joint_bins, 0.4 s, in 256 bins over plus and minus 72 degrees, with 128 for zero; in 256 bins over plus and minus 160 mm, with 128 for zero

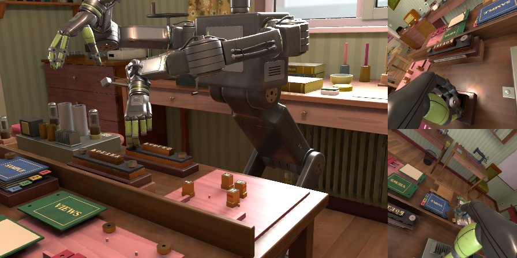R joints 93 28 -65 92 -120 98 -125, 562 -106 288, 0 0 -100, 100 0 0, 96, tips 15 -12 123, 21 106 124, 4 106 125, -13 107 122, -28 104 102. L joints 84 -4 -100 88 61 -109 139, 441 -44 49, 0 1 -100, -66 -75 0, 18, tips 16 -30 125, 24 -63 126, 6 -62 125, -10 -41 63, -21 -39 57. Torso joints 378. Base. Camera 1055 902 375, -65 -72 -25, -74 67 -3

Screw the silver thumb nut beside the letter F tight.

128 128 128 128 128 128 128 255 128 128 128 128 128 128 128 128 128 128 128 128 128 128 128 135 152 120 159 105 173 69 7 127 129 128 128 129 128 128 128 128 128 128 125 128 128 126 128 128 128 128
